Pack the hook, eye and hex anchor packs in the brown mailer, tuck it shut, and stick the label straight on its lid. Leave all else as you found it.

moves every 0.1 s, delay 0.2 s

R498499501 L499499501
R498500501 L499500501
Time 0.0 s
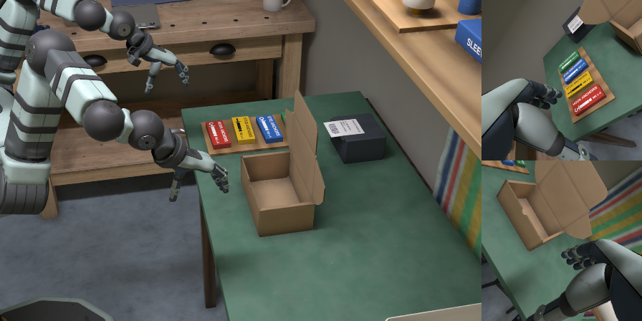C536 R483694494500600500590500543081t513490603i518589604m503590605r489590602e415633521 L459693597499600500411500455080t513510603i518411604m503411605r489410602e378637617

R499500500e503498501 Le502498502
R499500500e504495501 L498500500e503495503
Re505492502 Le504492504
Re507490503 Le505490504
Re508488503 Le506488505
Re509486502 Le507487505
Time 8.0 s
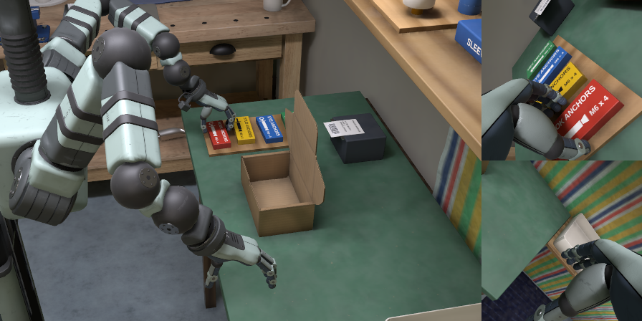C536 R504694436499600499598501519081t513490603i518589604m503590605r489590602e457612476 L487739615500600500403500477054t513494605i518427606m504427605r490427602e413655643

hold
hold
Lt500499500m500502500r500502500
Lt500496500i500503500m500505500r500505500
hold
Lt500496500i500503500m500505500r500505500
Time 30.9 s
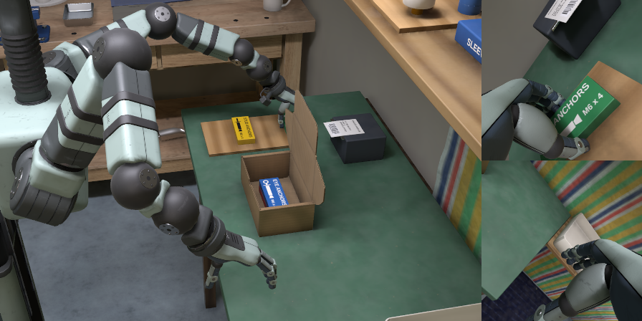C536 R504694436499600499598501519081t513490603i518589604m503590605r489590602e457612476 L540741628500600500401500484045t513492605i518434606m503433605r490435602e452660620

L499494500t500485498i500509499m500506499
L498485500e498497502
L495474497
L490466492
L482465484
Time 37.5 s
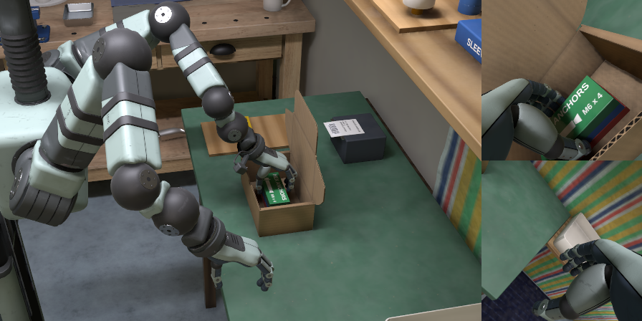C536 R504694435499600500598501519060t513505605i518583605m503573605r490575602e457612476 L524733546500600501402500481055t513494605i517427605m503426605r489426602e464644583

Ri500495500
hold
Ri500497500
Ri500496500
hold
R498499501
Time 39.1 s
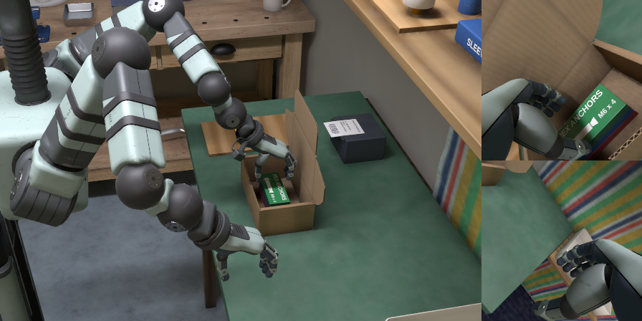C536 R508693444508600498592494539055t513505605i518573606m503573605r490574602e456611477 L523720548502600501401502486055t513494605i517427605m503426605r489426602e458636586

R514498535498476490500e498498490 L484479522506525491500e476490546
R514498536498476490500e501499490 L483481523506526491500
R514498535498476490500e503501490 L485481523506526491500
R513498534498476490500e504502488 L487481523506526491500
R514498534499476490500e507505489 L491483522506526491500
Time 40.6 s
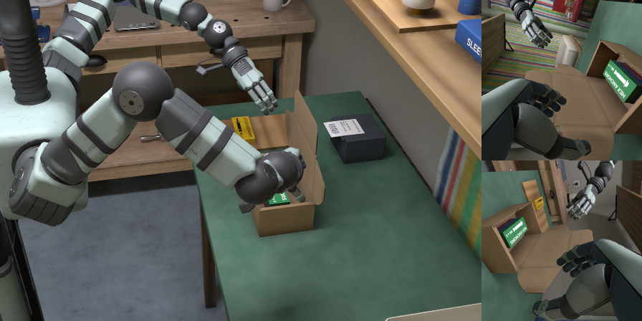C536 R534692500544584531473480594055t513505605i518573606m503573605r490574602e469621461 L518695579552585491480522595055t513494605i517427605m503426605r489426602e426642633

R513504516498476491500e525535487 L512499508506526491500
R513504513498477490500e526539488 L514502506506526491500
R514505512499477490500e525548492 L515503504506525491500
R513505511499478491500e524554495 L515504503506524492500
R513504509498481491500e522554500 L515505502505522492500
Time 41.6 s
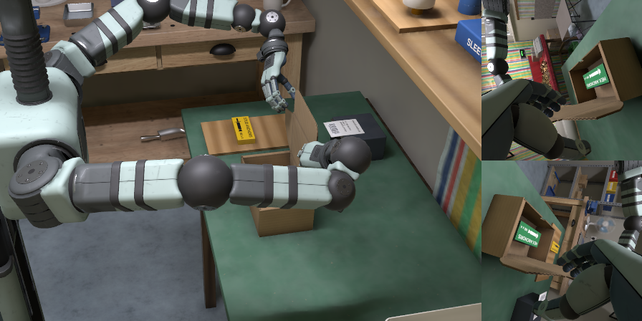C536 R547697514536574556416500554055t513505605i518573606m503573605r490574602e489659457 L532697584555574462557500582055t513494605i517427605m503426605r489426602e449649619

hold
hold
R498500500
L499499499
R497500499 L499499499
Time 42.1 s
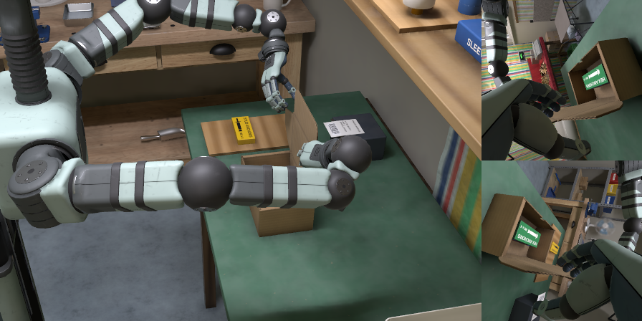C536 R547696514536574557416500554055t513505605i518573606m503573605r490574602e489659457 L532697584555574462557500582055t513494605i517427605m503426605r489426602e449649619

hold
hold
hold
R496508504 L499508496
R494516507 L500516492
R493521509 L501521491
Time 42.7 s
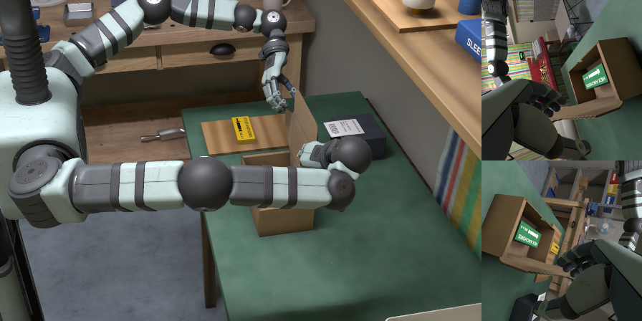C536 R547698515536574557416500554055t513505605i518573606m503573605r490574602e489659457 L532698583555574462557500582055t513494605i517427605m503426605r489426602e450650619

R493521511 L501521491500499500500
R492514510500505500500 L499513493500494500500
R492505507500511501500e492467508 L497504495500488500500
R492498503500515501500 L495498496499484501500
R491498502500517501500 L493497495499483501500
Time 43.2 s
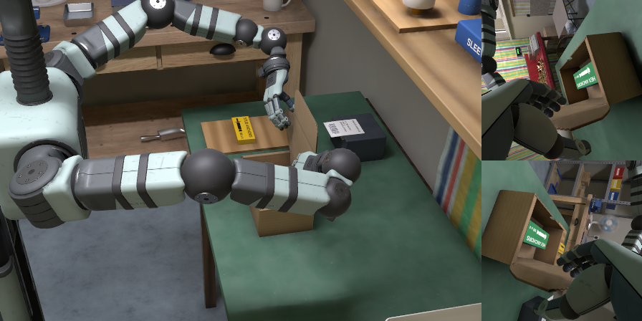C536 R545706519540575553420499560055t513505605i518573606m503573605r490574602e488652461 L533706579558575467549500587055t513494605i517427605m503426605r489426602e449650619

R492498501500518503500 L493498495499482502500
R493499501500518504500 L494499495498482504500
R493499502500518505500 L494499495498483504500
R492499503501518505500t500501499 L494498494498483504500
R491498503501518505500t501501499 L494498493497483505500
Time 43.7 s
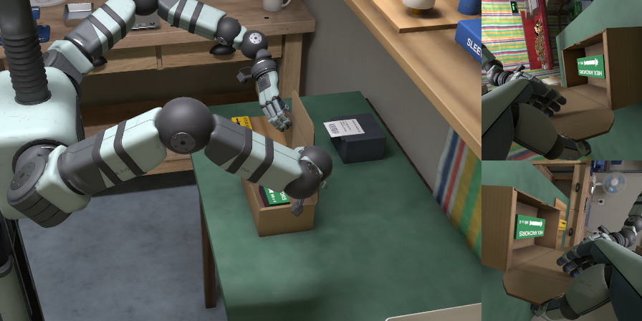C536 R542706520551577538444496583056t512505605i518573606m503573605r490574602e480634466 L530706578562577485519504598056t512495605i517427605m503426605r490426602e442645624

R491498504501518506500t502502499r499499500 L494497492497483505500t501498499e494498504
R492498505501517506500t503502500 L494497492497483505500t502497499r499500500
R492498506502517506500t504502501r498499500 L495498491496483505500t502496499
R492497507502517507500t505502502 L496498490495483506500t503496500r498500500
R492497509502516508500r497502501 L496498489495483507500t503497501
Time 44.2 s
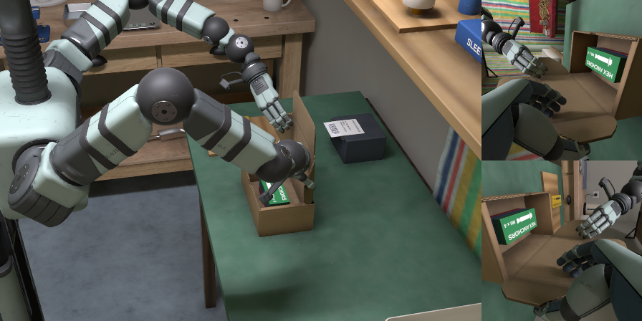C536 R538705521552582522475490596055t513506604i518573606m503573605r490572602e472624471 L528705575557582499486510599055t512494604i517427605m503426605r490427602e438642626

R492498510503516509500 L497497487494484507500t503499502r499498500
R493498512504515509500 L498497485493486507500t501500503
R494498514505512511500 L499498483492489508500t499501502r501498500
R494497517506508512500 L501498482491492509500t497500501r501500500
R495498515506503510500 L502498484491497507500t496498500
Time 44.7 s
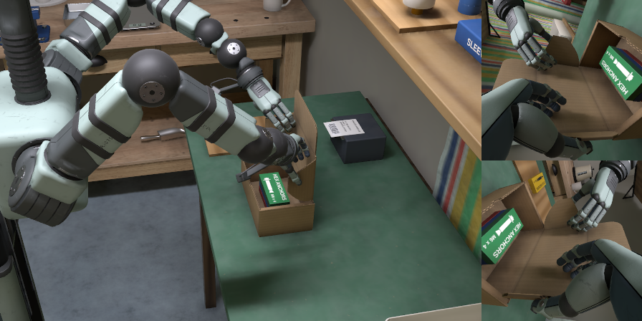C536 R534704527543589514504482598055t515506605i518573606m503573605r487573603e468620475 L526704568545589503459518589056t514496606i517427605m503426605r488425602e439640624

R497498510505499506500 L502497488493501504500t496498499
R498496497t495500498r504500498 L498497500
R500494484t493503497r504500499 L494495513t499497500
R500490476500500500500t492506497r502500499 L491492521t501498500
R499484474t495507497 L490487523t504499500
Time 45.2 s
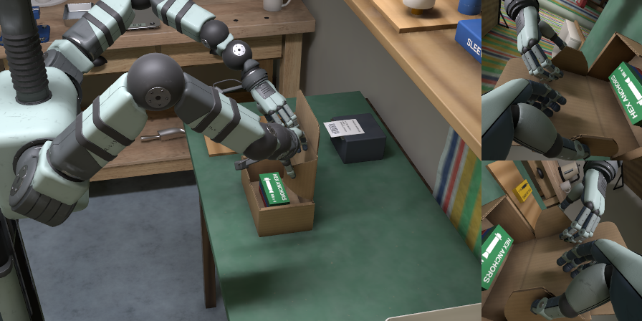C536 R533703529533592519508477597055t512506604i518573606m503573605r490573602e469621472 L526704566538592495455523586057t509496605i517427605m503426605r489426602e440641624

R498472477t499503500 L488477520t506500500e482496511
R498462483500502501500t503495501 L484469515499499501500e479494510
R499466491502508503500t505494502 L473481509496495501500t501500500r500501500
R502476497503514505500 L462500505492491502500t498500500
R504482501503517506500t503498501 L458515503490489503500
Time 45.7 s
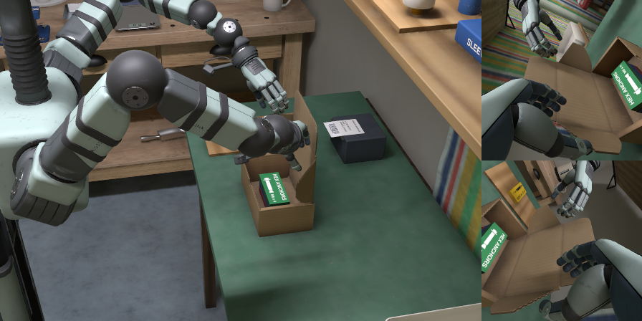C536 R533689519532593519513476596053t510507603i518573606m503573605r490574602e461615465 L518693575538592494453525584056t514495605i517427605m503426605r489426602e428639631

R506482503503517506500 L461523503489488503500
R506483502504517506500 L472530500489487503500
R506483501504517506500 L485536497489487503500
R506484502504517506500 L496539495489488503500
R506485503504517506500 L503539495490490503500
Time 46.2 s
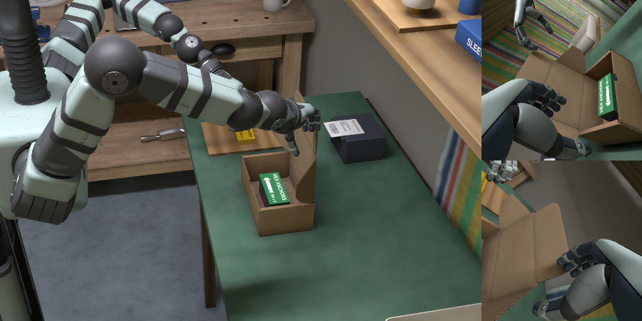C536 R536680520527595515545473585055t513505604i518573606m503573605r490574602e455610467 L501707575536592483434538565056t512495605i517427605m503426605r489427602e415651641

R506487505503517505500 L505532497492492502500
R507488507503517505500 L503521498495494501500
R508489512504517506500 L500510498
R510490517504517506500 L499503498499499500500
R512494522504517506500
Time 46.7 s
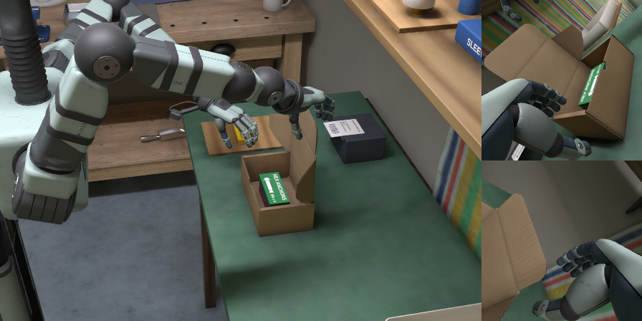C536 R540673524521597514572475564055t513505604i518573606m503573605r490574602e451608474 L503721574535591477425542550056t512495605i517427605m503426605r489427602e420658642

R513498526504517506500 L500499500
R514500529503517506500
R514500529503517506500
R513500527504516505500
R512500525504515505500
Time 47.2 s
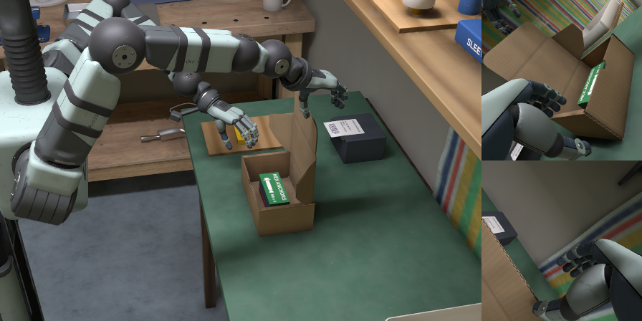C536 R548672538514598514591481537055t513505604i518573606m503573605r490574602e455613489 L503721574535591477424543550056t512495605i517427605m503426605r489427602e421658642

R509500519503512504500
R506500513502508502500
R502500505501504501500
hold
hold
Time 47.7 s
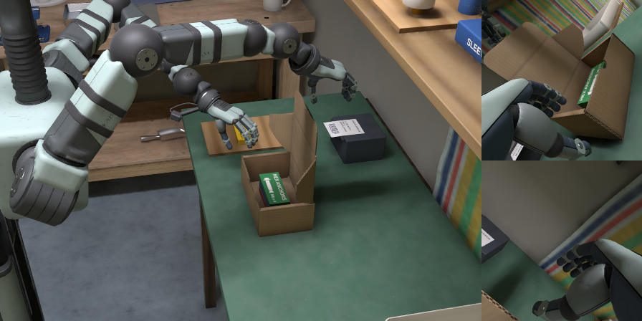C536 R553672548511598516597486518055t513505604i518573606m503573605r490574602e459620498 L503721574535591477424543550056t512495605i517427605m503426605r489427602e421658642

hold
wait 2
R500499498
R500499497
hold
R499499498
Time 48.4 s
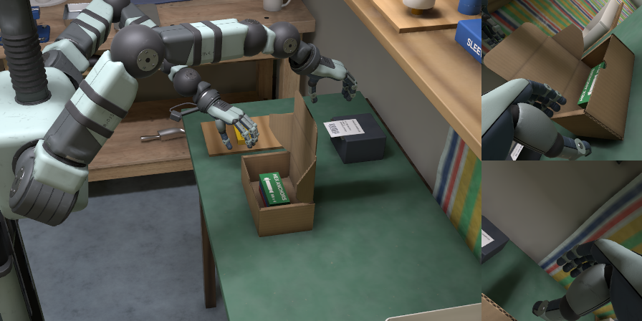C536 R553672548511598516597486518055t513505604i518573606m503573605r490574602e460620498 L503721574535591477425543550056t512495605i517427605m503426605r489427602e420658642

hold
hold
R498509498 L499508498500501500500
R497518497500501500500 L499515497
R492520496 L500516497
R485516494 L500512498
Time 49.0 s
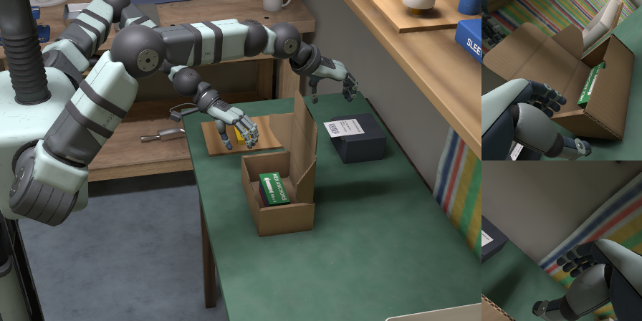C536 R552675547511598516597486518055t513505604i518573606m503573605r490574602e460621498 L503724573535591476425542551056t512495605i517427605m503426605r489427602e422660642

R477509493e490488494 L499506498
R472504493e488486490 Lm501501500e502505500
R472503494e487487490 Li501501500m501502501
R473505494e488489490 Lm502504501
R473507494e491491489 Li501502500m502505501
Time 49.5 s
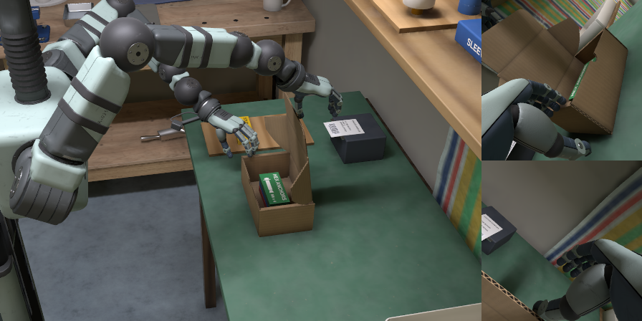C536 R542681545511598516598486517055t513506604i518573606m503573605r490574602e453614494 L503727573536590476425543550056t512495605i517426605m503425605r489427602e423662642

R474511494t499499501 Li500502500m502506501
R478516494t499498501 Li500501500m501506501
R482522495t499494500 Li499500500
R489527497t499489499 Lm499504500
R497531499t498486498 Li500499500m498502500
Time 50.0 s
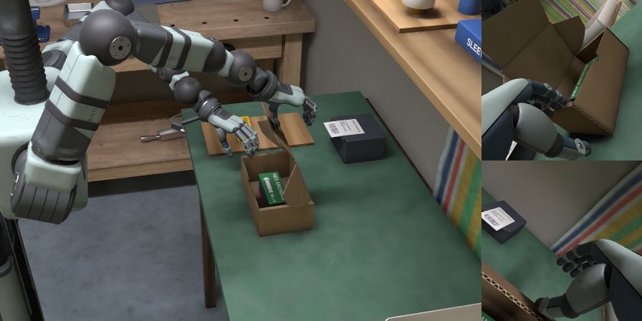C536 R530686542512598516597485517050t513511605i518573606m503573605r490574602e449610491 L503727573537590476425544550054t512495605i518428605m505428606r489427602e423662642

R508529501t499488499 Li500499500m497501499
R515525502
R518519502t500496500 Lm499501499
R516513501t501503500 Lm501500500
R507500500t500509500 Li500501500m503499500
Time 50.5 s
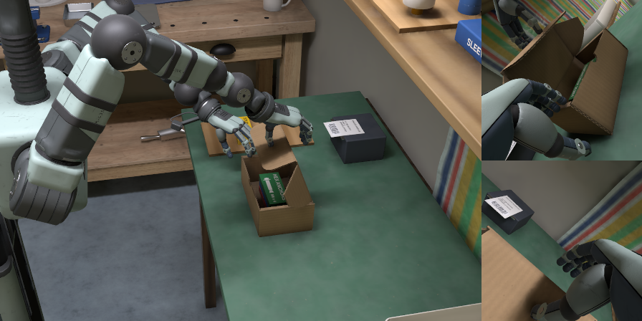C536 R532699543511598516598487517063t512498604i518573606m503573605r490574602e456616494 L503728573536590476425543550055t512495605i518427605m502427605r489427602e423662642

R497486499t499508500 L499500500m504499501
R496472498t498506500 L497492502i500502500m505499501
R500465497501500499500t498504500 L497483507499500501500i500503501m504500502
R507466488504498499500t498503500 L504476519494498503500i500501500m501500501
R514473477508495499500t500502500 L512474531490496505500m497501500
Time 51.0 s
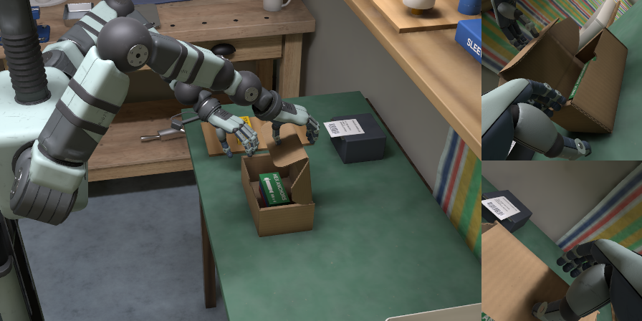C536 R534693543511598516598486517056t512504604i518573606m503573605r490574602e453613492 L503726574535590476425543550056t512495605i518427605m506426605r489427602e420661642

R517484464512492499500 L519473536487495507500i500499500
R517494455514490499500t501500500 L523474534485495507500
R517499451515489499500t501500500 L525478525484494507500i500499500
R516501453516489498500 L527482516485494507500
R513508461516489498500 L530485509485494507500
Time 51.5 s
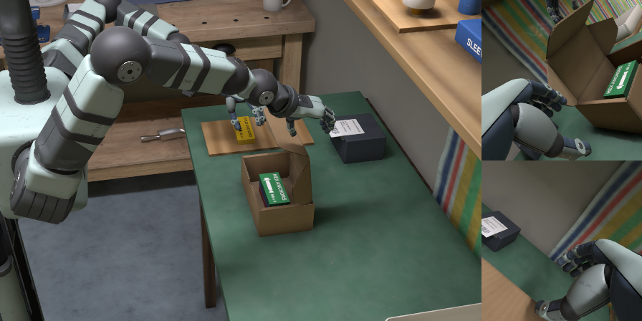C536 R542683528509593535595481526054t511507604i518573606m503573605r490574602e460613466 L511712590529586459417544534055t512495605i518427606m504427606r489427602e416660644

R511515468515489499500 L533487504484494507500
R509525476515489499500 L534489501484494507500
R507532482515490499500 L531490499486495507500
R504533490513491499500 L523494490490496505500
R501530497510493498500 L514499481494498502500
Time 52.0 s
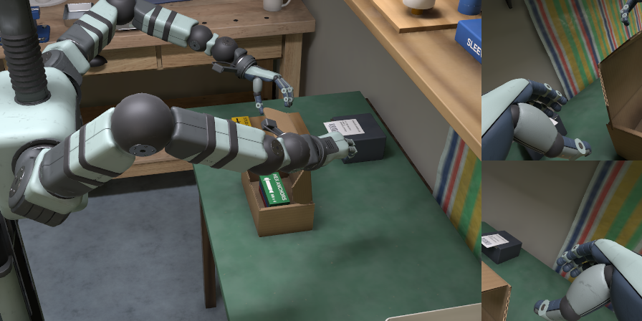C536 R548691512501579561587470538054t512507604i518573606m503573605r490574602e472632442 L529705593523575438409539512055t512495605i518427605m504427606r489427602e429660639

R497523506506496499500 L506502477498499500500
R495516512 L502502480
R496508510 L500501488
hold
hold
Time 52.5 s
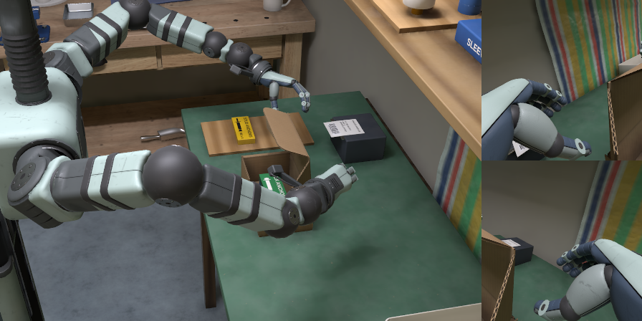C536 R548704513496571570584464541054t512507604i518573606m503573605r490574602e479643441 L535705584523571433407536507055t512495605i518427605m504427606r489427602e435660635

hold
hold
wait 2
R498499501
hold
hold
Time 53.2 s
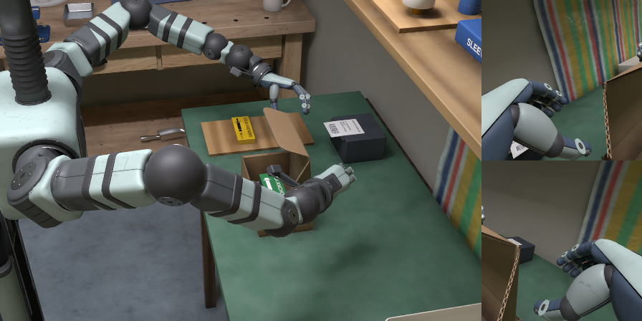C536 R548704514496571570584464541054t512507604i518573606m503573605r490574602e479643442 L535705584523571433407537507055t512495605i518427605m504427606r489427602e435660635

hold
R492501502 L492499494
R484503506 L486499488e494502504
R480502511 L485499483
R481500516 L488499479
R485499520 L493499475
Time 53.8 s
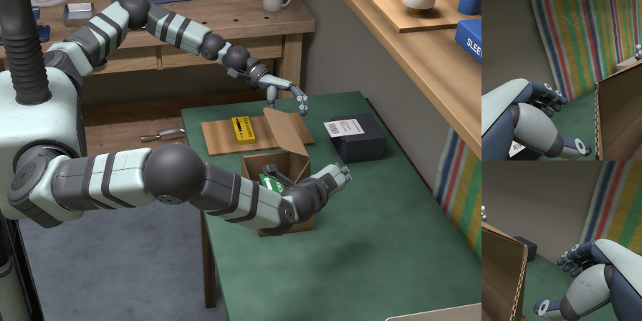C536 R544705516496571570584464541054t512507604i518573606m503573605r490574602e478641442 L532705580523571433407537507055t512495605i518427605m504427606r489427602e433661637

R489500521500500499500t501500500 L497500475t502500500
R490500515501500496500t503500500 L496501482501500496500
R489502507502500492500t504500500 L493502489501500491500t503499500
R487503502503500487500t505500500 L489503494502500487500t504499500
R486504499503500484500 L486504496503500484500
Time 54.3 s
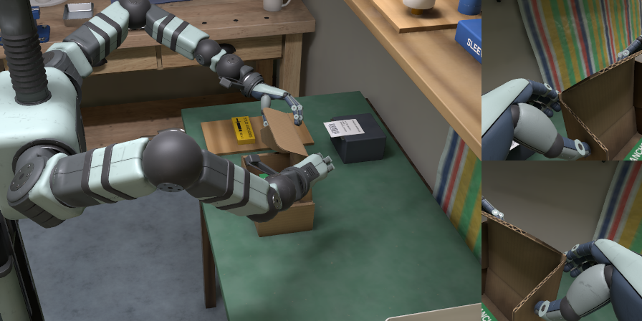C536 R538706525500571571582460541054t512506604i518573606m503573605r490574602e478640444 L529706570526571434409540507056t512495605i518427605m504427606r489427602e434661636

R486506497503500483500 L486505497503500483500
R487507497504500483500 L486507497503500483500
R487508497504500483500t500500501 L487507497503500483500t501500500
R487508496504500482500t498500500i500500499 L487508498502499482500
R488509495503500482500t496501500 L487509499502500482500t499499500i499501500
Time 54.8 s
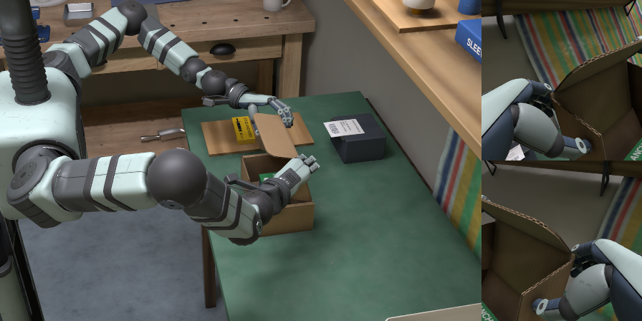C536 R532708524519564575567436538054t515506604i518573606m503573605r490574602e481649441 L523708568545564438424565511055t514494605i518426605m504427606r489427602e431669639

R489510495503500483500t496501499i501501498 L488510501503500483500t498499500i499502500
R490510495504500484500t496501500i501500499 L489510502503499484500t498499500
R491510494503500484500t498501500i501499500e504535496 L490510502503499485500t498499500i500503500
R493508495502500487500t501500500i500497501e501530494 L492508501502500488500i501503500
R495505496502500492500e500521496 L495505500501500491500t500499500i502503500
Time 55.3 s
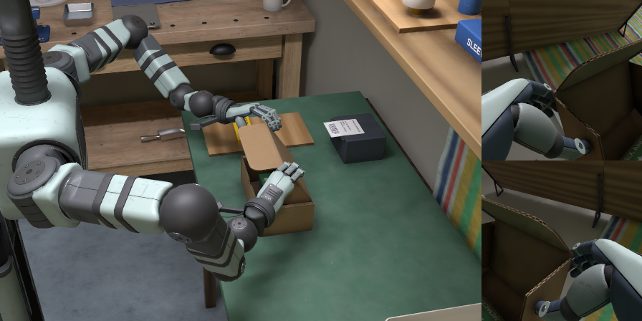C536 R527713522537550578543416533055t510506604i518575604m503573605r490574602e484665438 L518713568564550441447584514054t512494605i517427605m504427606r489427602e431679639

R497502498501500496500t503500500i499498501e500511498 L497502500t501500500
Ri498497501 L498501500e501503499
Ri498496502 Li501502501e499503500
Li500501501
Ri500497501 Li499500501
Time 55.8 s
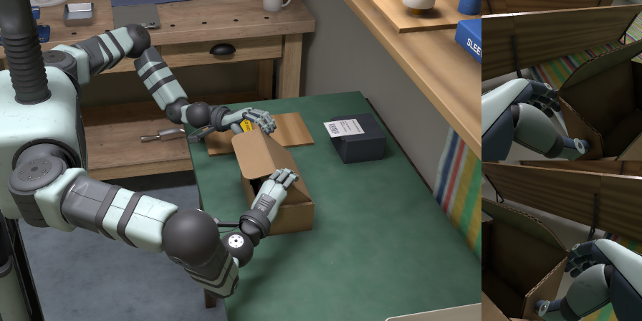C536 R525715521542544579534411532054t512506604i517573605m503573605r490574602e484671437 L516715569569544442457589516053t512493605i519428605m504427606r489427602e431683638

R500499499t501500500i501498500 Li497500500
R502496494i501500500e496500492 Li497500499
R505493489t500499500i500501500e492499485
R503491491498502504500i499503500m500501500r500501500e492490487 Li500500499
R500491496496504509500t500494500i500508499m500505500r500505500e493479491 Li502501499
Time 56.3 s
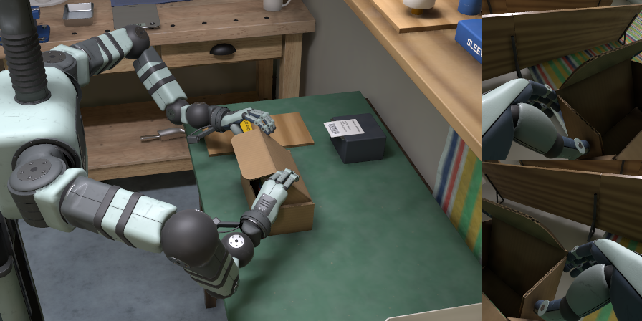C536 R526714519542545579534412532054t513506604i517572607m503573605r490574602e482670433 L516715569568544442456589516054t512494605i516426606m504427606r489427602e431683638

R498490501493505512500t500491501i501512499m500508500r500508500e492471494 Li504502499
R497489502492505514500t500489501i501511499m500510500r500510500 Li505503500
R496488502492505515500t500490500i501509498m500510500r500509500 Li505503501
R495487502492505515500 Li503504502
R495488502492506515500i500503499r500504500 Li499505502
